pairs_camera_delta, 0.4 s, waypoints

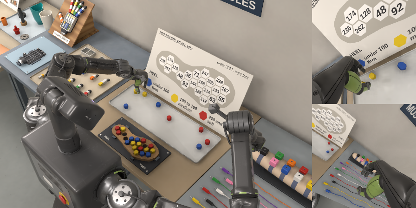R 270 154 1254, -11 77 63, 71 -38 59, 38, tips 15 21 124, 24 73 125, 6 73 125, -10 40 66, -21 39 59. L -70 -77 1938, 4 71 71, -58 59 -56, 19, tips 15 -23 125, 15 -71 126, 7 -43 74, -10 -40 66, -21 -39 59. Base. Camera 1373, -4 -70 -71

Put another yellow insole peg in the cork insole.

R: position x=+0 y=+0 z=+0 grip=-1 thumb thumb_x=+0 thumb_y=+0 thumb_z=+0 index index_x=+0 index_y=+1 index_z=+0 middle middle_x=+0 middle_y=+0 middle_z=+0 ring ring_x=+0 ring_y=+0 ring_z=+0 little little_x=+0 little_y=+0 little_z=+0 | L: position x=-31 y=-7 z=+15 rotation rx=+0.0 ry=-3.8 rz=-4.3 grip=-1 thumb thumb_x=+0 thumb_y=+0 thumb_z=+0 index index_x=+0 index_y=+0 index_z=+0 middle middle_x=+0 middle_y=+0 middle_z=+0 ring ring_x=+0 ring_y=+0 ring_z=+0 little little_x=+0 little_y=+0 little_z=+0 | base forward=+0 left=+0 turn_left=+0.0
